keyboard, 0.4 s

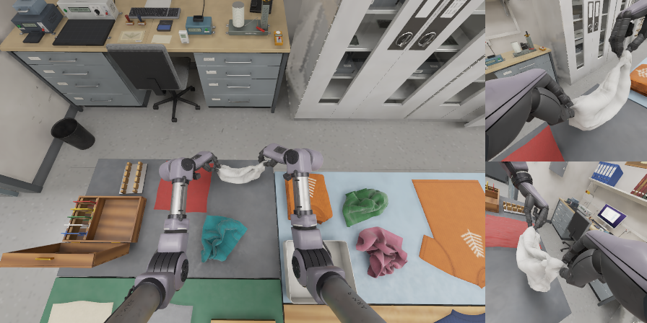R 93 745 330, -25 97 1, -71 -19 68, 0, tips 16 42 122, 21 57 125, 5 53 124, -12 43 56, -28 40 51. L -117 790 327, 46 88 -8, -35 10 -93, 0, tips 16 -37 125, 21 -52 126, 5 -49 124, -12 -43 56, -28 -40 51. Base. Camera 1772, 0 91 41, 100 0 0

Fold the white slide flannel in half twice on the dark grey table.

R> a18 r43 s5 i1 q3 j7 L> d19 f4 s2 k3 q5 l6
